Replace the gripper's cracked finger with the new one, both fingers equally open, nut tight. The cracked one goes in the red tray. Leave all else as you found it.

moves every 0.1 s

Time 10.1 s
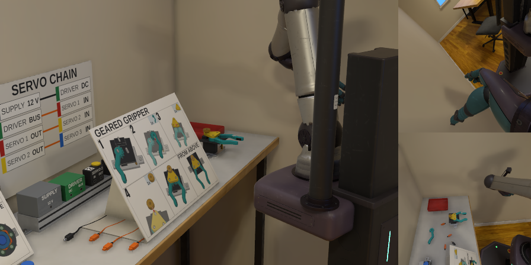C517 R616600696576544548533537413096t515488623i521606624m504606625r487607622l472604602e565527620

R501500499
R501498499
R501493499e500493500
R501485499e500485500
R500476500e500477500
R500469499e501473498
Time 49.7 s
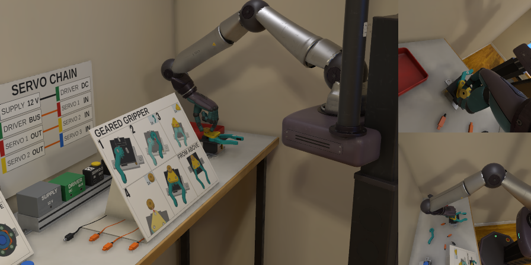C517 R506641715500600500600500496010t516528624i515564625m506543568r490540560l479540554e544542681

R502498499500441500500m500500497l500500498
R502499499500435500500t499508498i501493498m500500497r500501498l500501498
R502499500500432500500t498510497i501491497m500501498
R501499500500432500500t498512497i501489497m500501498r500501499l500501499
R501499500500431500500t498513496i502488496r499501499l500501499e523463488
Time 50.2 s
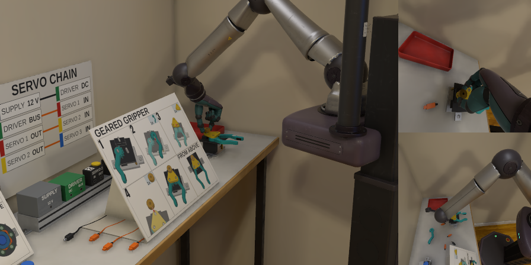C517 R506641715500600500567500575010t516529624i515563625m507544564r490541558l479541552e549528676

R502499499500431500500t499515496i502487496m500501499
R502499499500431500500t500517495i503486495r500501499l500501499
R502498500500432500500r500501499
R502498500500432500500
R502498499500432501500r500501499
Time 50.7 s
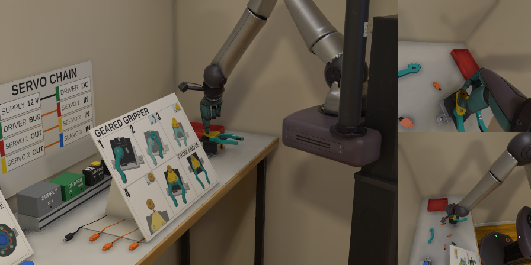C517 R506641716500600501479500598010t516529624i516562625m507545563r490542556l478542551e559516673

R502499499499432501500e546494523
R502499499499431500500
R502499499499431500500
R502499499500431501500
R503499500499432501500e551530540
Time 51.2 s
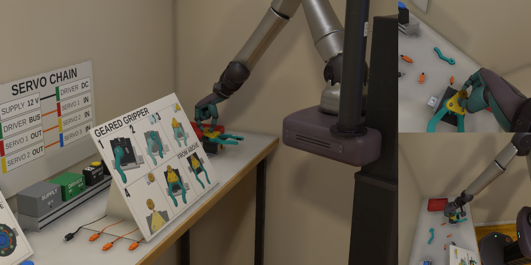C517 R506641715501600500408501540010t515529624i516563625m507545563r490543556l478542551e578517684

R503498501499432501500
R502499501499432501500
R502499500500432501500
R502499500499432501500e490540523
R502499500499432501500
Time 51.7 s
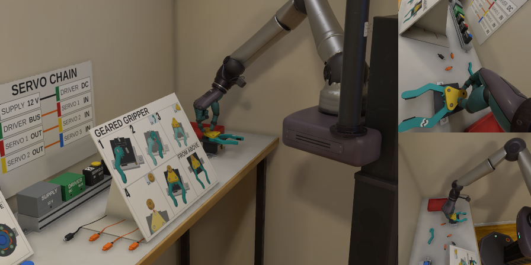C517 R506641715500600501414500450010t515529624i516563625m507545563r490543556l478542551e587531696

R501499501499436500500
R501499500499445500500
R501499500500459499500
R500499500500476499500
hold
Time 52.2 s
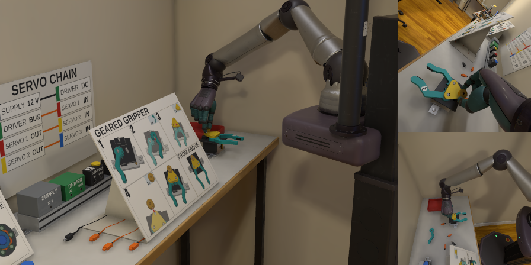C517 R506641715500600500460500408009t515530624i516564625m507545563r490543556l478542551e577543700

hold
R501499499500499500500
Rt501515495
hold
R501499500500501500500t502512497i501488497
R500499500500506500500t500505499i500495499
R500499499500514500500t500499500i500501500
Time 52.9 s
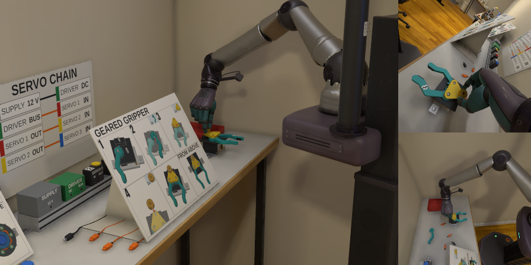C517 R506641715500600500460500408010t516530624i516564625m507545563r490543556l478542551e576543700

R500499499500528500500t500497500i501503500
R500499499500542501500t500496500i501503500
R501499499500555501500
R502499499500563501500i500501500
R502499499500568500500t500498500i499501500m500499505r500500503l501498502
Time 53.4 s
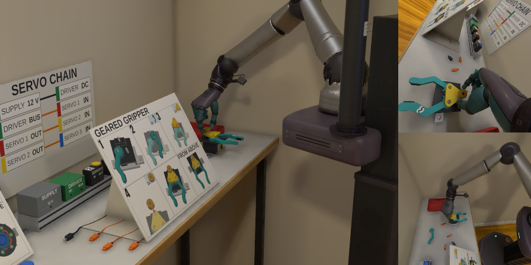C517 R506641715500600500418500443016t516525624i517568625m507545563r490543556l478542551e585534698

R502499499500570500500i499502500m500500506r500499504l500499503
R502499500500571500500i499502500m500500506r500498507l501498506
R502499500501572500500m500500506r500499504l500499504
R502500500501572500500r500500504
R502500499501572500500m500499504r500500502l500500502e442470455
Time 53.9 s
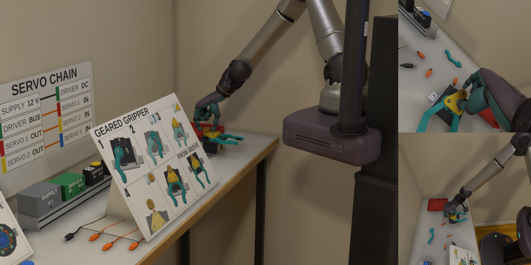C517 R506641715500600499407500536018t515524624i516570625m507544572r490541563l478540557e583520688

R502499500501570500500r500500502e432477449
R502498500502568499500r500500502e433485450
R502497501502568499500i499500500l500500501
R502498500501569498500r500499501l500500501
R502499498500570499500
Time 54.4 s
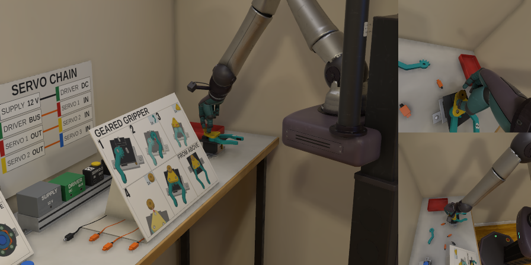C517 R506640716498600500474499597018t515523624i515570625m507543574r490541565l478540559e560514671

R502500496500571499500
R501501496499571499500t500501500
R501501496499571499500
R500501496499571499500
R500500497499571499500
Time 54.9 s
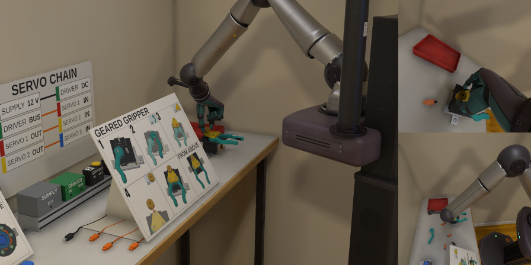C517 R506641716499600501565500576019t515523624i515570625m507543574r490540566l478540559e548524671

R500500497499571499500
R500500497499571500500
R500500498499564500500
R500500499499554500500e501537524
R500500499499537500500
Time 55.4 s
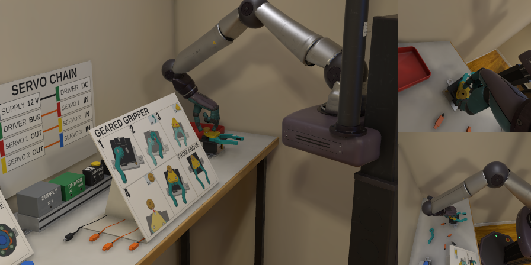C517 R506641715500600501600500494018t515523624i515570625m507543574r490540566l478540559e543540679

hold
R501499500
hold
R501499500
hold
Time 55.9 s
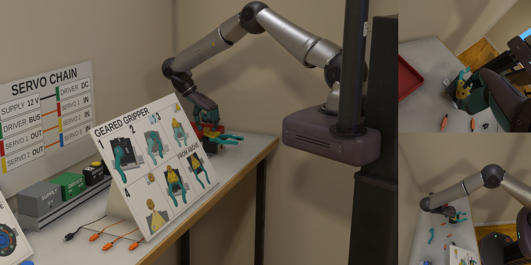C517 R506641715500600500597500477018t515523624i515570625m507543574r490540566l478540559e544544682

R501500500500500500500t500505500i500495500
hold
Ri500495500
Rt500504500i501495500
Rt500504500i501495500
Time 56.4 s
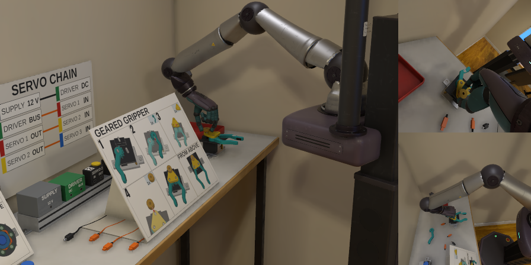C517 R506641715500600500597500477011t515528625i515565626m507543574r490540566l478540559e544544682

Rt500501500i500499500
Rt501507498i501493498m500500499r500500499
Rt501513496i502487496m500500497r500500497l501500498
R501499499500497500500t501517494i502483494
R501499500500486500500t501516495m500500497r500500497l501501497
R501499500500472500500t502517495i503483494m500500497r500500497
R501499500500456500500m500500497l500500498
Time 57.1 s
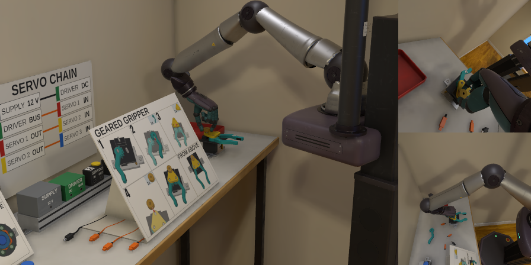C517 R506641715500600500599500488008t515530624i515563625m507544570r490540562l479540556e544542681

R501498499500444501500m500500497r500500497l500500498
R501499500500436500500
R501498500500433500500t501517495m500500497r500501497l500501498
R501499500500432500500
R501498500500432500500m500500497l500501498e522462487
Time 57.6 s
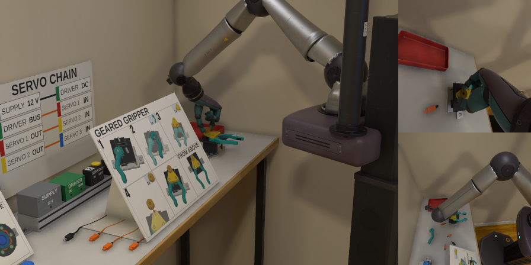C517 R506641715500600500576500565009t515530624i516563625m507544566r491541558l479541553e548528676

R502499499500432500500i502484495m500500497r499501498l500501498
R502498499500432500500
R501499499500432501500m500501499r499501499
R501499500500432501500
R501499499500432501500
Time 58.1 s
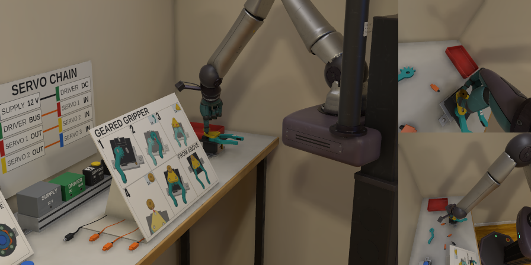C517 R506641716500600500492500600009t515529624i515562625m507544563r490542556l478542551e558516673

R502499499499432500500e544493520
R502499498499432500500
R502499499499432500500
R502499499499432501500
R502499500499432501500
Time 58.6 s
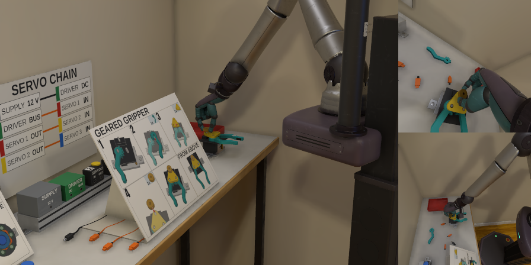C517 R506641715501600500415501552009t515530624i515563625m507545563r490542556l478542551e577517683

R502499500499432502500
R502499500499432502500e524537533
R502499501499432501500
R501499500499432501500
R501499500499432500500
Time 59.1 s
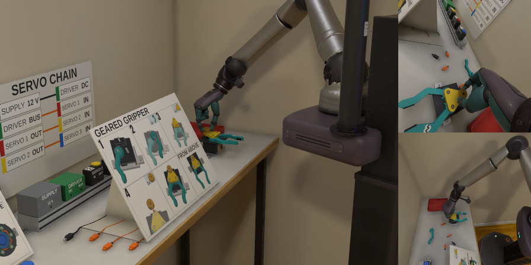C517 R506641715500600500408500461009t515530624i515563625m507545563r490542556l478542551e587530696

R501499500499435500500
R501499500499443500500
R501499500499456500500
R501499500500472500500
hold
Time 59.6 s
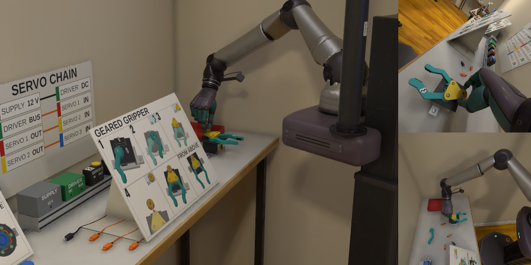C517 R506641715500600500457500410009t516530624i515563625m507545563r490542556l478542551e577543700

hold
hold
hold
hold
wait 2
R501499500500507500500t501509498i501491498r500501500
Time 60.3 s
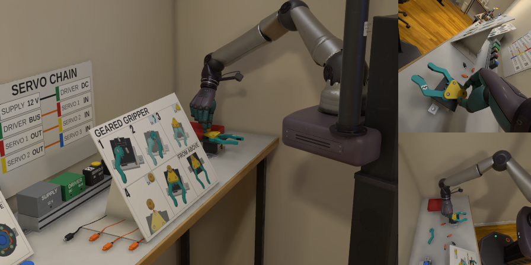C517 R506641715500600500461500408009t516530624i515563625m507545563r490542556l478542551e576544700

R501499500500515500500t500499500i500499500r500500499
R501499499500530500500t500498500i500502500r500499500
R501500499500543500500t500496500i500504500r500499500
R501499499500556500500t500494500i500506500m500500502r500499502l500499501
R501499499500564500500i500506499m500499506r500499503l501498505
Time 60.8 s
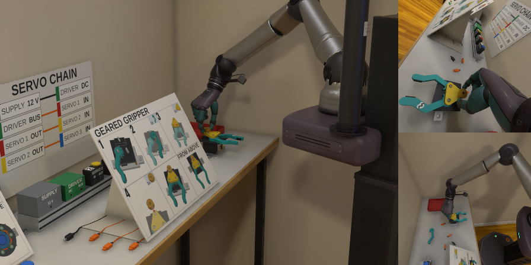C517 R506641715500600500422500437017t515525624i515569626m507545564r490541557l478541552e583537699

R501499499500569500500t500497500i500503500r500499507l500499503
R501499499500571500500m499500506l501498504
R502499499501571500500i500499500m499500506l501498503
R502499499501571500500r500500502
R502499499501571500500m500500502r500500502l500500502
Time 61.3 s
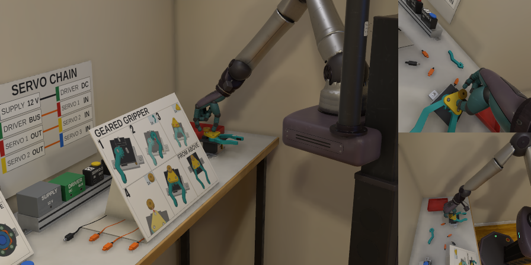C517 R506641715501600499404501528019t515523624i515571625m506544573r490540564l479538557e585522690

R502499499501571500500m500500501r500500502e442471454
R502499500502570500500l500500501
R502498500502568499500l500500501e434487450
R502498500502568499500
R501498499501569499500
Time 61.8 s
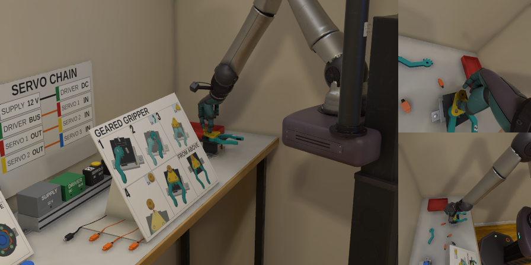C517 R506640716499600500467499594019t515523624i515570625m506543574r490540566l478539559e563514672

R502500498500570499500
R502501496500571499500
R501501495499571499500t500501500
R500501495499571499500
R499500496499571499500
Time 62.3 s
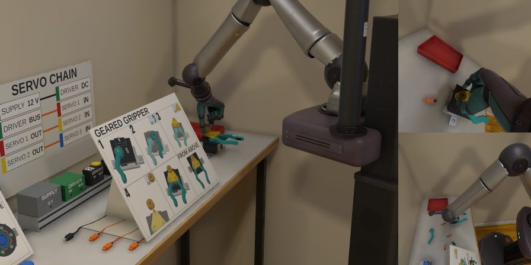C517 R507640716499600501560500580019t515523625i515570625m506543574r490540566l478539559e549522670

R500500497499571499500
R499500497499571500500
R499500497499570500500
R499500498499562500500
R499500498499552500500e503537526
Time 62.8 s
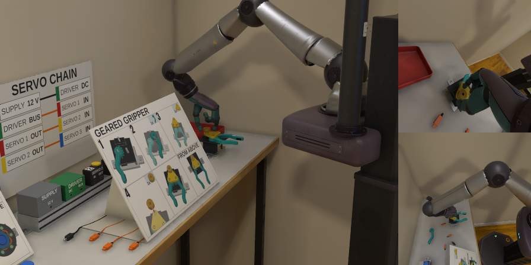C517 R506640715500600501600500500019t515523624i515570625m506543574r490540566l478539559e542538677

R500500499499535500500
hold
hold
hold
hold
hold
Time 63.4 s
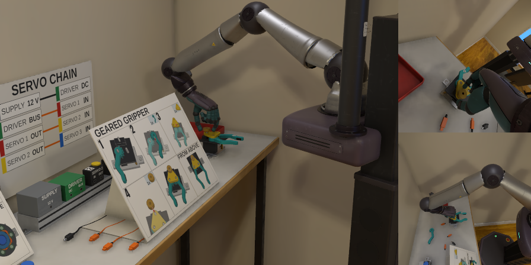C517 R506641715500600500597500477019t515523624i515570625m506543574r490540566l478539559e544544682

Rt500505500i500495500
hold
Rt500505500i500495500
Rt500505500i500495500
Rt499500500i500495500
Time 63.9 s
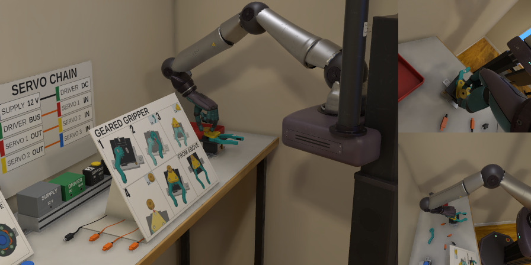C517 R506641715500600500597500477011t515528625i515565626m506543574r490540566l478539559e544544682

Rt500502499i500498499
Rt501508498i501493498m500500499r500501499
Rt501516496i502487496m500500497r500500497l501501498
R501499500500496500500t501518495i502484495
R501499500500485500500m500500497r500500497l501501497
R501499500500471500500t501518495i502483495m500500497r500500497
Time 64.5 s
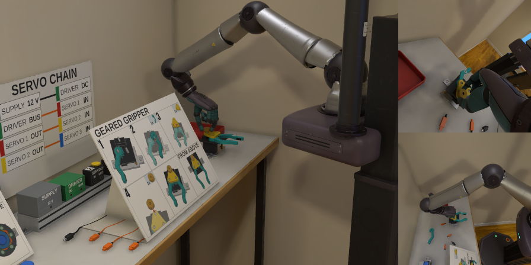C517 R506641715500600500599500484009t515530624i515563625m506544571r490540562l479540556e544543682

R501499500500455501500m500500497l500500498
R501499500500443501500m500500497r500500497l500500498
R502499500500435500500
R501499499500432500500i503483494m500500497r500501497l500501498
R501499499500432500500
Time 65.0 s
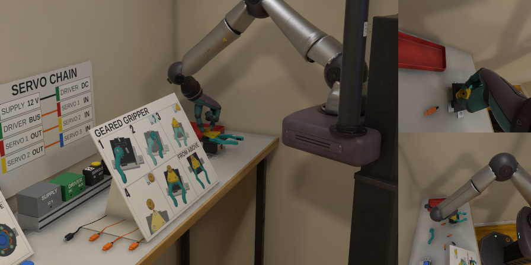C517 R506641715500600500580500560009t515529625i515563625m506544566r490540558l478541553e547531677

R501499499500432500500t502518494m500500497r500501498l500501498
R501499499500432500500
R501499499500432500500
R501499499500432501500i502485495m500501498r500501499l500501499
R501498499500432501500
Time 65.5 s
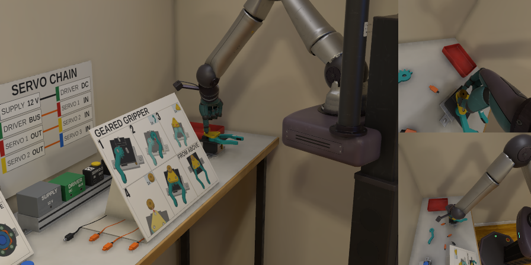C517 R506641716500600500499500600010t515529624i515562625m506544563r490541556l478542551e558518674

R502498499500432501500
R502499499500432501500r499502499
R502499498499432500500
R502499499499432500500
R502498499499432500500
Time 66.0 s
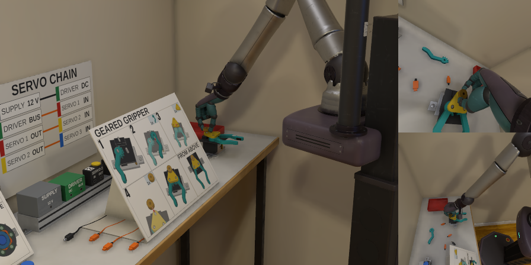C517 R506641715501600500419501558009t514530624i515563625m506545562r490543556l478542551e573515680

R502498500499432501500e550528540
R502498501499432502500
R502498501499432502500t505517495i503483494
R501499501499432502500e504538526
R501499501499432501500
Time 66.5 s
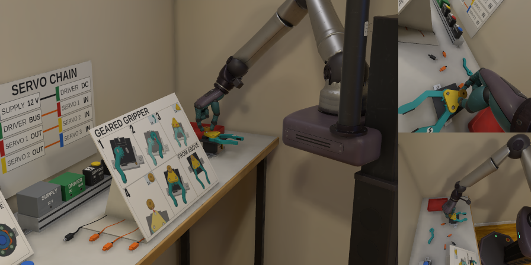C517 R506640715500600500405500468009t515530624i515563625m506545562r490543556l478542551e587527694

R501499501499432500500
R502499500499436500500
R502499500499445500500
R501499500499458500500
R501499500500474499500
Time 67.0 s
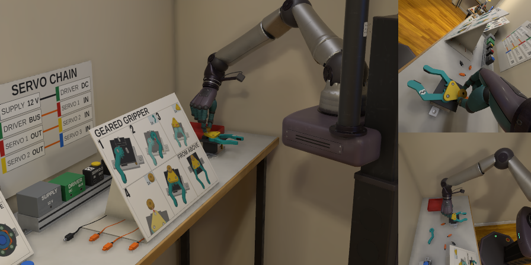C517 R506640715500600500455500411009t515530624i515563625m506545562r490543556l478542551e578541699

hold
hold
R501499500500499500500
hold
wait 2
R501498499
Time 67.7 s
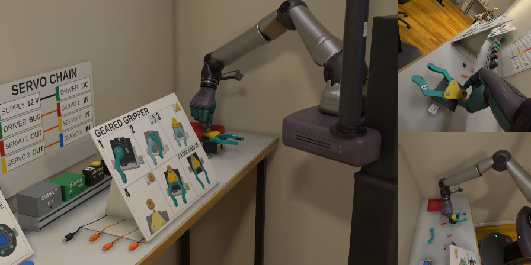C517 R506640715500600500461500408009t515530624i515563625m506545562r490543556l478542551e575543699

R501495499
R501492499
R501488500
R500485500500502500500
R498486502500507500500
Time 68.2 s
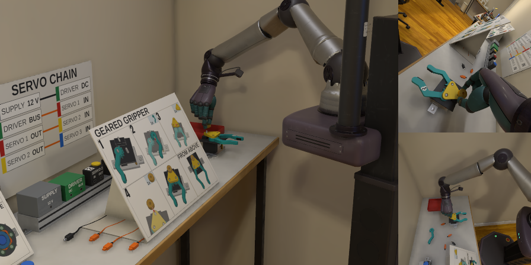C517 R506637716500600500460500408009t516530624i515563625m506545562r490543556l478542551e576541699

R496489504500513500500
R493497508500523500500
R489505511500532500500
R486513514500541500500
R484517516500546500500
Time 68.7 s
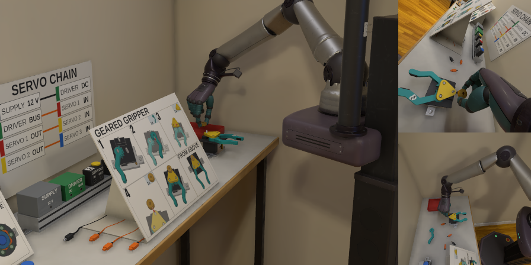C517 R502637719501600500429500429009t516530624i515563625m506545562r490543556l478542551e578538698

R483519517500549501500
R483519518501550501500
R483520518501550501500
R483519518501550500500
R483520518501550500500
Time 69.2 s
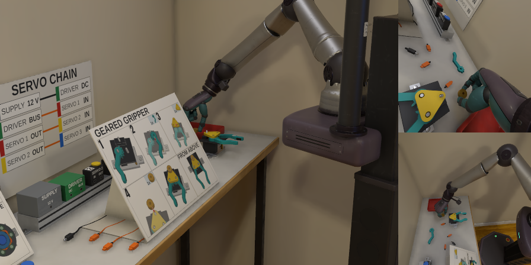C517 R495645727500600499401500489009t516530624i515563625m506545562r490543556l478542551e578536697

R484519517501548500500
R486517515501542500500
R488513512501535500500
R492508508501525500500
R495505505501516500500t501517495
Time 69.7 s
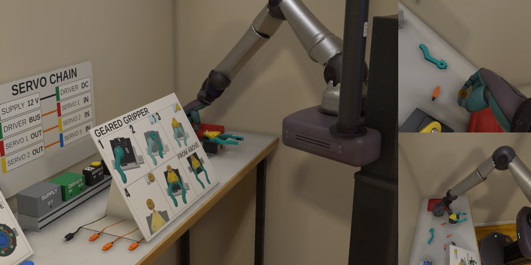C517 R490652732500600499408501539009t516530624i515563625m506545562r490543556l478542551e566534692

hold
hold
R500499500501501500500
hold
hold
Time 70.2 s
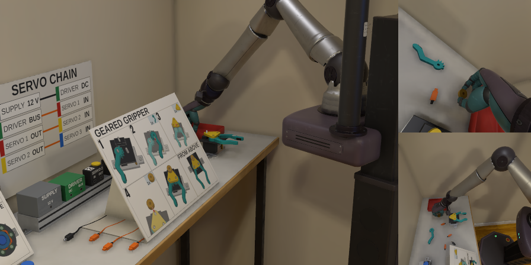C517 R489652733500600500410500544009t515530624i515563625m506545562r490543556l478542551e564534690

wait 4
R501501499
R501503499
R501507499
R501510500
R501512500
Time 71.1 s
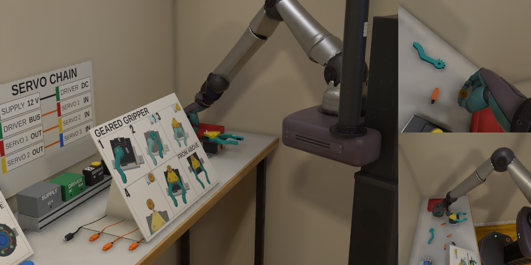C517 R489654733500600500410500544009t515530624i515563625m506545562r490543556l478542551e564535691

R500513500
R500512499
R500509499
R501506499
hold
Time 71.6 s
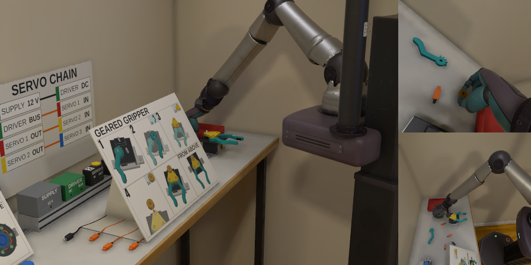C517 R489658733500600500410500544009t515530624i515563625m506545562r490543556l478542551e563539693

hold
Rt503517495
hold
hold
Rt502509498i501492498
R501500499t499500500i500500501
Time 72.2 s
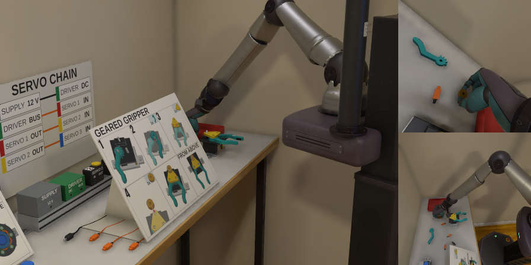C517 R489658733500600500410500544009t515529624i516563625m506545562r490543556l478542551e564539693

R501497499t500498500i500502500
R501493499t500496500i500504500
R502486499t501491499i500511499m500500502r500499502l500499501
R504478497t501481500i500520500m500499507r501496504l501498505
R508469493t500485500i500516500m500499509r500499505l500499503
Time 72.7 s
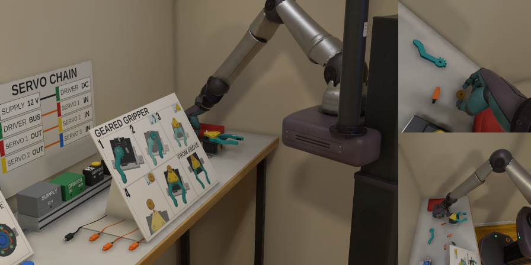C517 R490655732500600500410500544026t515519624i515575625m506544565r490542558l478541553e564536692

R513462488m500499507r500499503l501498505
R521458482m500500505r500501505l501499504
R528457475
R535462469m500500502
R538470465r500500502l500500501
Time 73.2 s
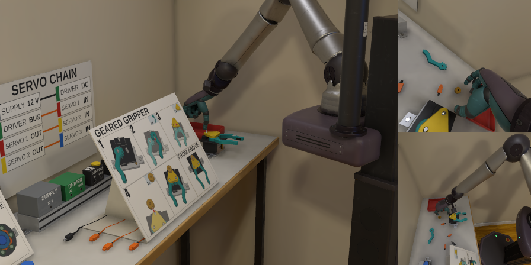C517 R497640725500600500410500544039t515509624i515584625m506544573r490541564l479539558e572521685

R537481466
R533490470r500499501
R524496477r500499501
R516498485
R508499492
